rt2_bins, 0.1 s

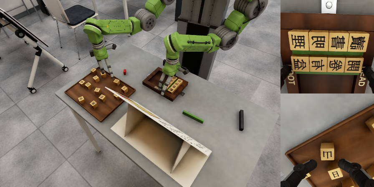R 448 -345 68, 0 0 -100, 59 81 0, 126, tips 18 -103 128, 18 104 128, -18 24 147, -18 -24 147. L 348 21 38, 0 1 -100, 99 -15 0, 126, tips 18 99 131, 18 -103 128, -18 -65 146, -18 66 147. Base. Camera 986 283 782, -51 -38 -77, -53 85 -6

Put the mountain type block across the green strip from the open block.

0 128 128 128 128 128 128 0 128 128 128 128 128 128 128 128 128 128 128 128 128 128 129 128 128 128 0 128 128 128 128 128 128 128 129 128 128 127 128 128 128 128
